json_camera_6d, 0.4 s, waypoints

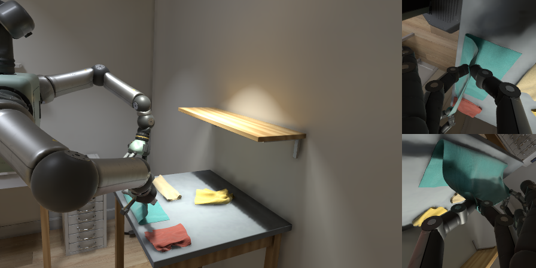R -198 229 1025, -9 42 90, -85 -51 15, 0, tips 0 0 142, 23 77 145, 0 9 150, -23 77 145. L -286 171 1225, -19 97 -14, 75 24 61, 0, tips 0 10 146, 23 -83 144, 0 -6 148, -23 -85 143. Base. Camera 560, 7 -97 -22
{"right": {"position": [-0.198, 0.229, 1.025], "rotation": [-0.526, 0.749, -0.404, -0.846, -0.511, 0.153], "gripper": 0.000, "thumb": [0.000, 0.000, 0.142], "index": [0.023, 0.077, 0.145], "middle": [0.000, 0.009, 0.150], "ring": [-0.023, 0.077, 0.145]}, "left": {"position": [-0.286, 0.171, 1.225], "rotation": [-0.631, -0.010, 0.776, 0.752, 0.240, 0.614], "gripper": 0.000, "thumb": [0.000, 0.010, 0.146], "index": [0.023, -0.083, 0.144], "middle": [0.000, -0.006, 0.148], "ring": [-0.023, -0.085, 0.143]}, "base": [0.000, 0.000, 0.000]}

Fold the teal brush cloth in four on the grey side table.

{"right": {"position": [-0.178, 0.244, 1.040], "rotation": [-0.660, 0.645, -0.385, -0.749, -0.601, 0.278], "gripper": 0.000, "thumb": [0.000, 0.019, 0.130], "index": [0.023, 0.078, 0.145], "middle": [0.000, -0.035, 0.118], "ring": [-0.023, 0.078, 0.145]}, "left": {"position": [-0.265, 0.187, 1.240], "rotation": [-0.661, -0.025, 0.750, 0.708, 0.308, 0.635], "gripper": 0.000, "thumb": [0.000, -0.018, 0.129], "index": [0.023, -0.088, 0.140], "middle": [0.000, 0.036, 0.118], "ring": [-0.023, -0.088, 0.140]}, "base": [0.000, 0.000, 0.000]}
